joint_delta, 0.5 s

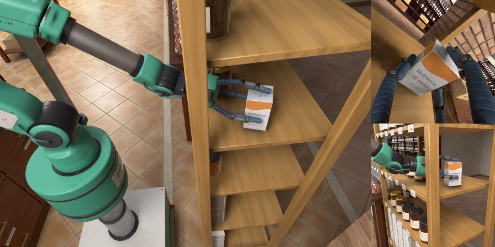R joints -2 -42 73 100 39 -37 61, 714 -85 85, 92 -35 -16, 15 -6 99, 87. Torso joints 215. Camera 501 -580 556, -2 69 -72, 99 -6 -9

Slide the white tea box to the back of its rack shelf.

R555585559323224583698496
